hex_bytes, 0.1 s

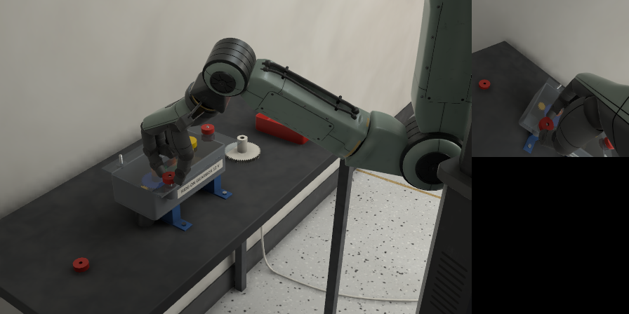R -122 590 895, 0 100 0, -81 0 59, 9, tips 19 36 148, 21 76 150, 8 52 85, -13 48 75. Camera 1528, 0 53 85, 100 0 0

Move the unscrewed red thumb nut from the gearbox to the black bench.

8007FF7F9800800800FFF8008008008008008008008027F28008077E9
